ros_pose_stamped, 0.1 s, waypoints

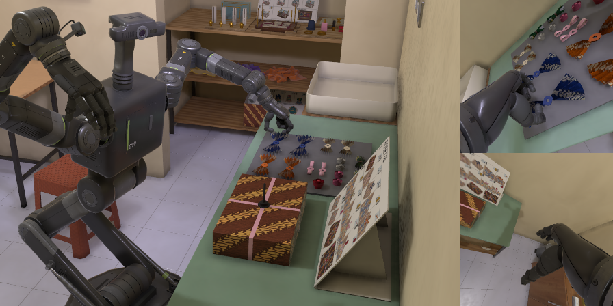R 351 -483 483, 0 0 -100, 100 0 0, 96, tips 15 -12 123, 21 106 124, 4 106 125, -13 107 122, -28 104 102. L 341 539 44, 0 0 -100, -97 -25 0, 18, tips 17 -24 106, 17 -70 107, 6 -44 74, -10 -41 66, -22 -39 60. Base. Camera 1149 -1321 977, -43 78 -45, 87 49 1
right_pose: {position: {x: 0.3509, y: -0.4831, z: 0.4828}, orientation: {x: 0.707, y: 0.707, z: -0.001, w: 0.001}}
right_gripper: {position: 0.0960}
right_thumb: {thumb_x: 0.0149, thumb_y: -0.0120, thumb_z: 0.1231}
right_index: {index_x: 0.0211, index_y: 0.1056, index_z: 0.1242}
right_middle: {middle_x: 0.0039, middle_y: 0.1063, middle_z: 0.1253}
right_ring: {ring_x: -0.0125, ring_y: 0.1067, ring_z: 0.1216}
right_little: {little_x: -0.0282, little_y: 0.1043, little_z: 0.1022}
left_pose: {position: {x: 0.3412, y: 0.5394, z: 0.0445}, orientation: {x: 0.792, y: -0.611, z: 0.000, w: 0.001}}
left_gripper: {position: 0.0177}
left_thumb: {thumb_x: 0.0172, thumb_y: -0.0239, thumb_z: 0.1060}
left_index: {index_x: 0.0170, index_y: -0.0695, index_z: 0.1073}
left_middle: {middle_x: 0.0065, middle_y: -0.0437, middle_z: 0.0745}
left_ring: {ring_x: -0.0098, ring_y: -0.0406, ring_z: 0.0661}
left_little: {little_x: -0.0215, little_y: -0.0392, little_z: 0.0595}
base: {forward: 0.0000, left: 0.0000, turn_left: 0.000}

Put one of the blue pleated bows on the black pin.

right_pose: {position: {x: 0.3508, y: -0.4833, z: 0.4827}, orientation: {x: 0.707, y: 0.707, z: 0.000, w: -0.001}}
left_pose: {position: {x: 0.3431, y: 0.5394, z: 0.0436}, orientation: {x: 0.792, y: -0.611, z: 0.000, w: 0.001}}
left_gripper: {position: 0.0176}
left_thumb: {thumb_x: 0.0167, thumb_y: -0.0240, thumb_z: 0.1060}
left_index: {index_x: 0.0166, index_y: -0.0689, index_z: 0.1070}
left_middle: {middle_x: 0.0065, middle_y: -0.0437, middle_z: 0.0746}
left_ring: {ring_x: -0.0098, ring_y: -0.0407, ring_z: 0.0655}
left_little: {little_x: -0.0214, little_y: -0.0392, little_z: 0.0595}
base: {forward: 0.0003, left: -0.0005, turn_left: -0.001}
